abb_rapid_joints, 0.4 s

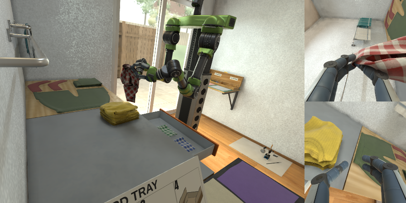R joints -6 -7 127 29 -88 52, 549 -132 1021, 82 0 -57, 33 -82 47, 32, tips 0 -25 146, 12 24 147, -12 24 147. L joints 20 16 112 52 -91 -45, 657 202 1219, 70 -70 17, 12 -12 -99, 0, tips 0 7 146, 12 -7 147, -12 -5 147. Torso joints 678. Base. Camera 1074 1032 1382, -53 -77 -36, -84 53 12
T_ROB_R: MoveAbsJ [-5.9,-6.8,127.0,28.5,-88.1,52.3], vmax, fine, tool0;
T_ROB_R: g_MoveTo 32.0;
T_ROB_R: Set_thumb [0.0,-25.2,145.6];
T_ROB_R: Set_index [11.5,24.1,146.8];
T_ROB_R: Set_middle [-11.5,23.7,146.7];
T_ROB_L: MoveAbsJ [19.5,16.3,111.5,51.5,-90.9,-45.4], vmax, fine, tool0;
T_ROB_L: g_MoveTo 0.0;
T_ROB_L: Set_thumb [0.0,6.6,145.8];
T_ROB_L: Set_index [11.5,-6.6,147.3];
T_ROB_L: Set_middle [-11.5,-4.9,146.8];
Set_torso [678.3];
Set_base [0.0,0.0,0.0];

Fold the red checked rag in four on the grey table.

T_ROB_R: MoveAbsJ [-5.8,-6.7,126.8,28.6,-88.0,52.2], vmax, fine, tool0;
T_ROB_R: g_MoveTo 31.6;
T_ROB_R: Set_thumb [0.0,-25.3,145.6];
T_ROB_R: Set_index [11.5,24.2,146.8];
T_ROB_R: Set_middle [-11.5,23.8,146.6];
T_ROB_L: MoveAbsJ [19.4,16.4,111.4,51.5,-90.8,-45.4], vmax, fine, tool0;
T_ROB_L: Set_thumb [0.0,-25.9,123.9];
T_ROB_L: Set_index [11.5,20.4,131.8];
T_ROB_L: Set_middle [-11.5,19.8,132.5];
Set_base [-50.4,107.8,2.1];
